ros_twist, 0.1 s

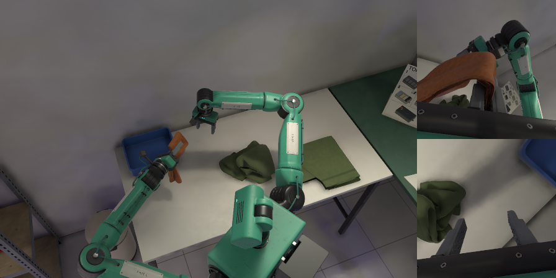R 578 -341 243, 0 0 -100, 96 27 0, 66. L 552 -138 353, 14 -99 -1, -67 -11 73, 7. Base. Camera -149 489 1650, 39 -45 -80, -77 -64 -1

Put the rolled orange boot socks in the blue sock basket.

right_twist: {linear: {x: 0.000, y: 0.000, z: 0.000}, angular: {x: 0.00, y: 0.00, z: 0.00}}
right_gripper: {position: 0.066}
left_twist: {linear: {x: 0.002, y: 0.004, z: 0.016}, angular: {x: 0.10, y: -0.61, z: -0.04}}
left_gripper: {position: 0.000}
cmd_vel: {linear: {x: 0.000, y: 0.000}, angular: {z: 0.00}}
